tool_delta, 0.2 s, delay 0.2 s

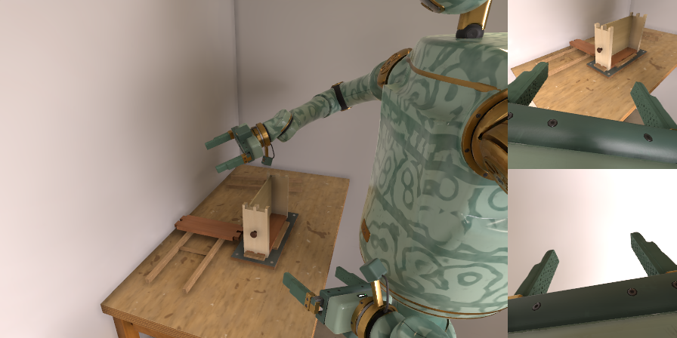R -112 345 835, -91 31 -27, 36 28 -89, 96. L 106 434 465, -46 18 87, 88 26 41, 110. Base. Camera 1477, -1 42 91, 100 2 0

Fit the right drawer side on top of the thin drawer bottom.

R520501505503527523500 L500500500 B500500500
